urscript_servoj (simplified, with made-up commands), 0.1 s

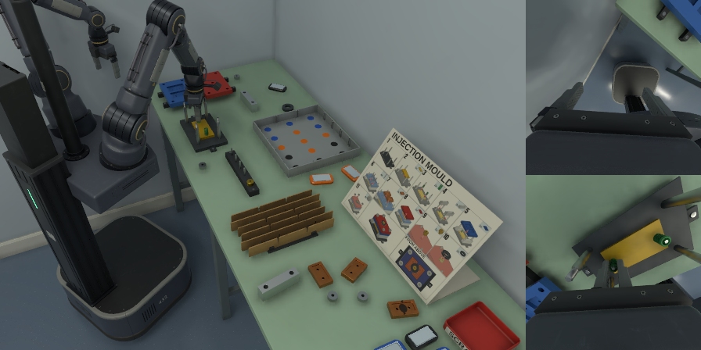R joints -17 38 -10 112 -23 36 82, 421 -148 52, 0 0 -100, -81 -58 0, 14. L joints 11 5 10 124 -26 54 14, 331 260 160, 0 0 -100, 0 -100 0, 110. Torso joints 503. Base. Camera -581 -1229 1058, 59 45 -67, 60 -80 0
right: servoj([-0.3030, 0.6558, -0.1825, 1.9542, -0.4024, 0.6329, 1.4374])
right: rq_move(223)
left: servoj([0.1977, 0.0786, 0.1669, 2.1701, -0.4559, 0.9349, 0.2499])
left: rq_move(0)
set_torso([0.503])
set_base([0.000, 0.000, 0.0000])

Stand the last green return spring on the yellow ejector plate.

right: servoj([-0.3022, 0.6567, -0.1831, 1.9547, -0.4029, 0.6312, 1.4373])
right: rq_move(191)
set_base([0.000, 0.000, 0.0001])
